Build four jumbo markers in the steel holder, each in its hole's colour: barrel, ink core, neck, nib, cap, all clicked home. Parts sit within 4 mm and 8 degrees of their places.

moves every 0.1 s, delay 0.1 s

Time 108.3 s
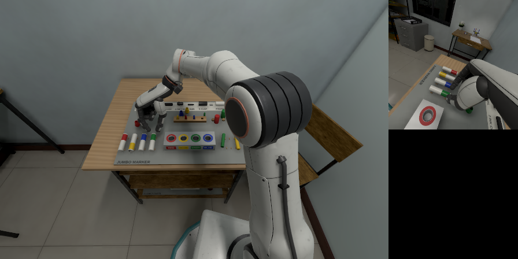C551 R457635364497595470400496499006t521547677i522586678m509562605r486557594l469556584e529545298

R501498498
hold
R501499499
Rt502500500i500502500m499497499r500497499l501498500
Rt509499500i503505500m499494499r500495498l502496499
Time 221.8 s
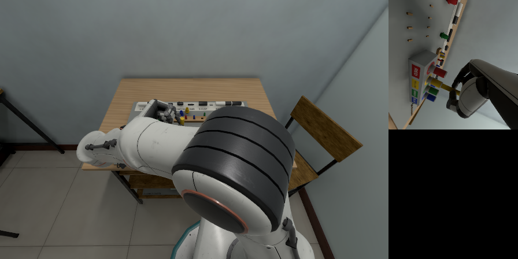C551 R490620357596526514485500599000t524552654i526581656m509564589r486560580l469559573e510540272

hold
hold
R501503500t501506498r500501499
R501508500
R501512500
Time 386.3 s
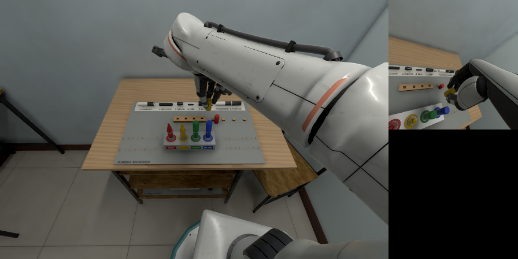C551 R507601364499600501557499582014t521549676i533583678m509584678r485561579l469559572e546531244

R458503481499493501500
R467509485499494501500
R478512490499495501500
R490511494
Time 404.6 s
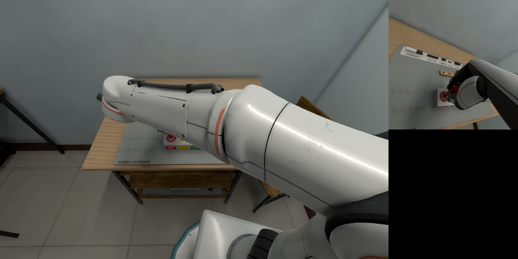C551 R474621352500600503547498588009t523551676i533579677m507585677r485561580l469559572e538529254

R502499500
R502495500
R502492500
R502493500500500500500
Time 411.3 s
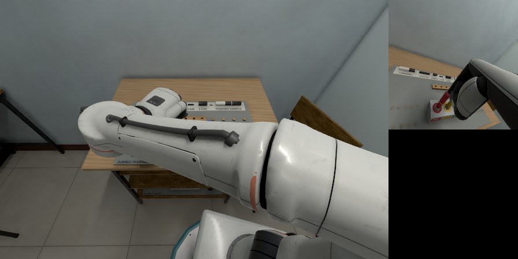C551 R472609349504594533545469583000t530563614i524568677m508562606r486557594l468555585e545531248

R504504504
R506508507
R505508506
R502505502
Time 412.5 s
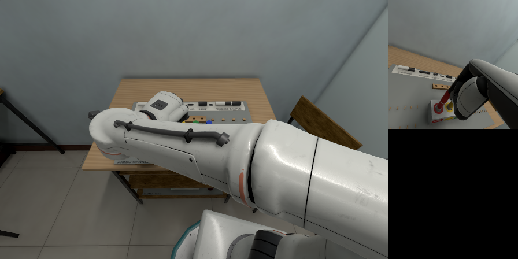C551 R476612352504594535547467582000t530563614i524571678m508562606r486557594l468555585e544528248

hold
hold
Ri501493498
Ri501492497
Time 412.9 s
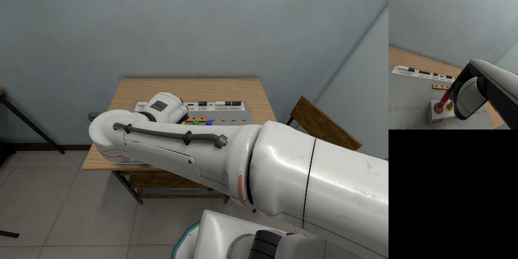C551 R475612352505593536547466582000t530563614i524572678m508562606r486557594l468555585e544528249

Ri501491497
Ri501493498
Ri501494498
R502516500i501495498
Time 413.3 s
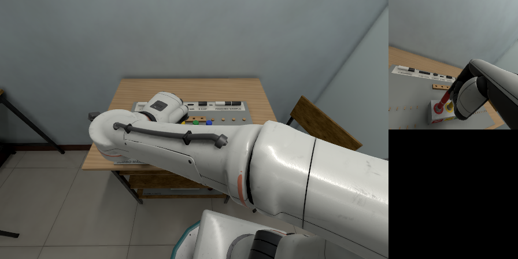C551 R475612352505593536546466582000t530563614i524570677m508562606r486557594l468555585e544528249

R502510500i501491497
R503505500
R502499500i501491497
R502491500i501494498
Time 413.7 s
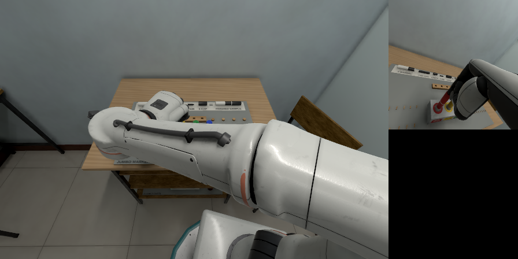C551 R474614352505594534545468583000t530563614i525566676m508562606r486557594l468555585e544531249

R501482500
R502476500i500502501
R502477500i499503501
R501483500i499503501
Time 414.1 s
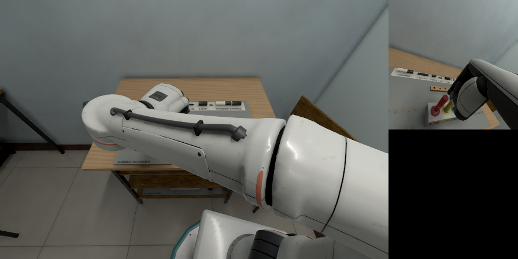C551 R474606351504594533545469584000t530562614i525564676m508562606r486557594l468555585e546531247

Ri499503501
hold
R502500500
hold
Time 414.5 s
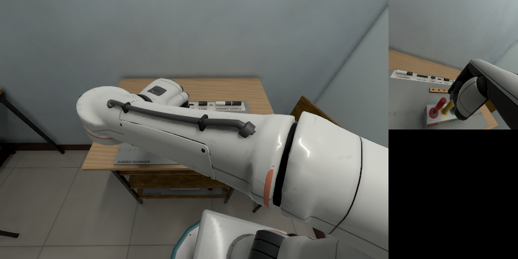C551 R474603351504594533545469584000t530563614i524568677m508562606r486557594l468555585e547531247

hold
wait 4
R501495500
R501489500
R501480499
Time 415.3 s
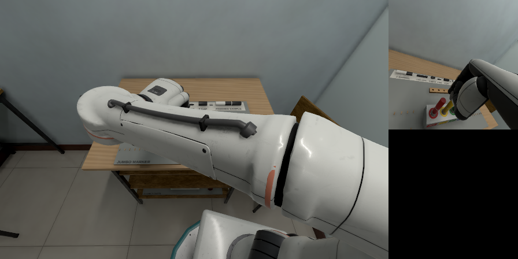C551 R474603352504594533545469584000t530563614i524568677m508562606r486557594l468555585e547531247

R502473499
R504467496
R506463492
R509462485
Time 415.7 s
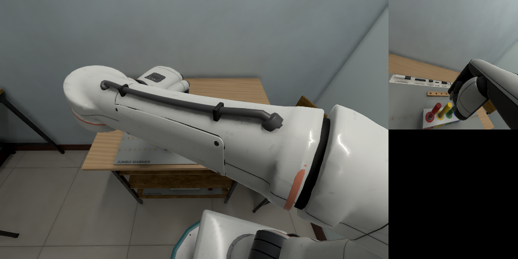C551 R474592351504594533545469584000t530563614i524568677m508562606r486557594l468555585e549531245

R512466479
R515471474500501500500
R517477472
R515483473
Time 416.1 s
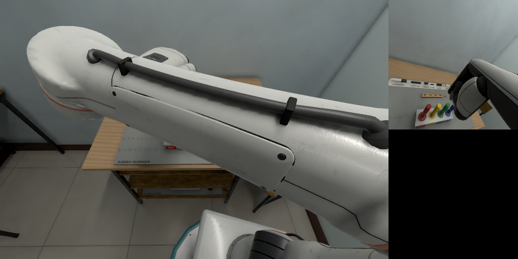C551 R479576342504594534545468583000t530563614i524568677m508562606r486557594l468555585e557532241

R513489478
R509495485
R506498491
hold
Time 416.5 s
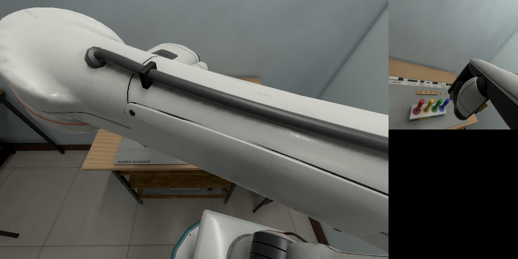C551 R484571333504594534546468583000t530563614i524568677m508562606r486557594l468555585e565534239

hold
hold
hold
Ri500501500
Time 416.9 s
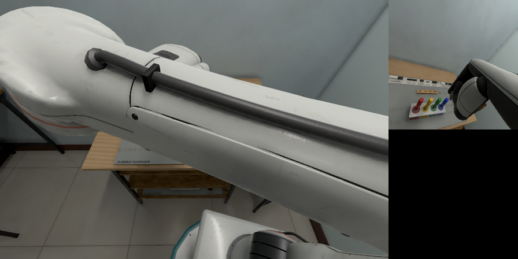C551 R485571332504594533546469583000t530563614i524568677m508562606r486557594l468555585e566534239

Rt499501511i499512503m500500505r500500502
Rt497489541i498535506m499503528r500497518l501498507
Rt493455561i501565504m498532559r498514554l501500537
Rt492429548i504567499m497576563r495566575l496535565
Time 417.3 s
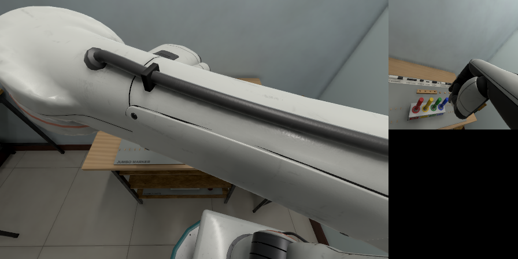C551 R485571332504594533546469583000t528559641i523585681m508562624r486554605l469553589e566534239

Rt495437521i505548495m499572541r496590557l490584554
Rt499464501i503523495m500547512r498577522l490584524
Rt500485498i503511497m500522500r501529501l498551498
Rm500513500r501512498l501518494
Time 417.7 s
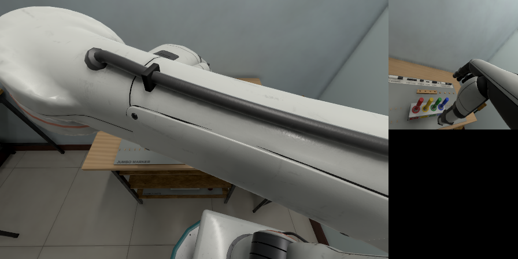C551 R485571332504594533546469583126t522491677i528640679m506636678r482638675l460626654e566534239

Rl502507497
Rl500506497
Rl499504498
hold
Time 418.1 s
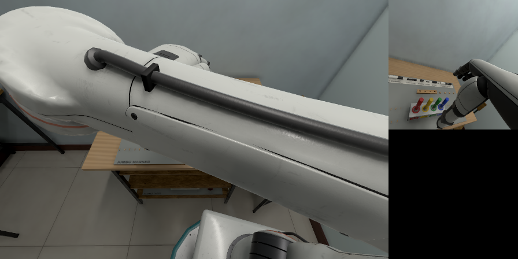C551 R485571332504594533546469583136t521485675i530648677m506649678r483650673l461645647e566534239

hold
hold
hold
hold
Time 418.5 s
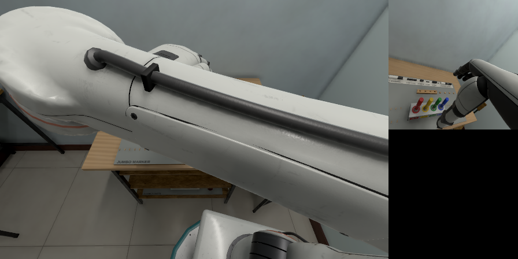C551 R485571332504594533546469583136t521485675i530648677m506649678r483650673l460647646e566534239

hold
hold
hold
hold
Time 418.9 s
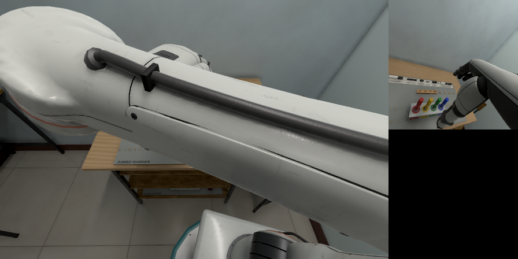C551 R485571332504594533546469583136t521485675i530648677m506649678r483650673l460647646e566534239

done
